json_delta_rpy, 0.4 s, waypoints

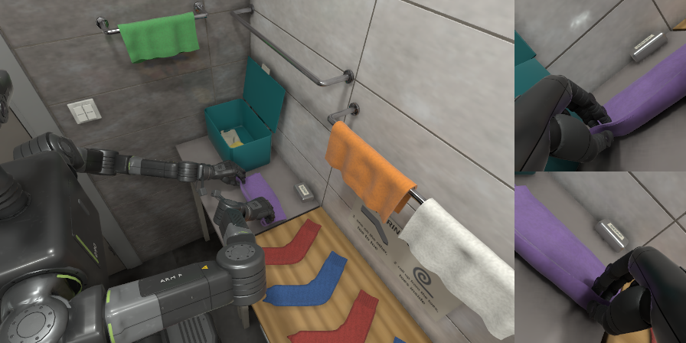R 533 65 870, 22 5 -97, 95 22 23, 3, tips 17 40 123, 22 58 125, 4 58 125, -12 52 122, -28 54 109. L 531 249 869, 50 -5 -87, -86 9 -50, 3, tips 16 -39 124, 22 -58 126, 4 -57 125, -13 -51 121, -27 -53 109. Base. Camera 250 -476 1755, 30 61 -73, 90 -44 0

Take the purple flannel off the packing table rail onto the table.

{"right": {"position": {"x": -10.7, "y": -5.0, "z": 2.5}, "rotation": {"roll": 0.7, "pitch": -2.0, "yaw": -0.3}, "grip": 0.00, "thumb": {"thumb_x": -0.2, "thumb_y": 15.2, "thumb_z": -6.1}, "index": {"index_x": -0.9, "index_y": -10.7, "index_z": -4.0}, "middle": {"middle_x": 0.3, "middle_y": -5.4, "middle_z": -2.3}, "ring": {"ring_x": 0.0, "ring_y": -0.1, "ring_z": 0.0}, "little": {"little_x": 0.1, "little_y": 0.0, "little_z": 0.0}}, "left": {"position": {"x": -11.1, "y": -4.2, "z": 2.2}, "rotation": {"roll": -0.4, "pitch": -3.5, "yaw": 0.4}, "grip": 0.00, "thumb": {"thumb_x": 0.1, "thumb_y": -7.3, "thumb_z": -2.3}, "index": {"index_x": -0.7, "index_y": 7.1, "index_z": -2.3}, "middle": {"middle_x": 0.1, "middle_y": 2.4, "middle_z": -1.1}, "ring": {"ring_x": 0.1, "ring_y": -0.3, "ring_z": 0.7}, "little": {"little_x": -0.2, "little_y": 0.0, "little_z": 0.0}}}
